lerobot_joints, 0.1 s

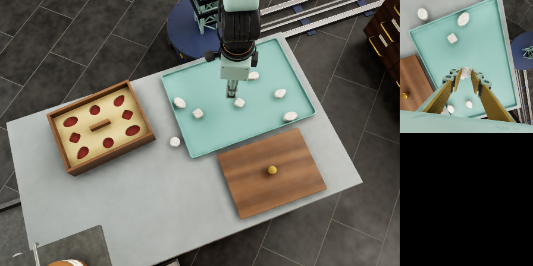R joints 16 41 104 2 35 -81, 763 -210 99, 0 2 -100, -89 45 1, 33. Torso joints 155. Camera 1200 -471 1083, -31 10 -94, 35 94 -2
{"j1.pos": 16.4, "j2.pos": 40.6, "j3.pos": 104.3, "j4.pos": 1.6, "j5.pos": 35.4, "j6.pos": -80.6, "grip.pos": 19, "t1.pos": 155.0}

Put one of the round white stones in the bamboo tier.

{"j1.pos": 19.8, "j2.pos": 41.5, "j3.pos": 101.8, "j4.pos": -0.2, "j5.pos": 36.8, "j6.pos": -77.0, "grip.pos": 16, "t1.pos": 155.0}
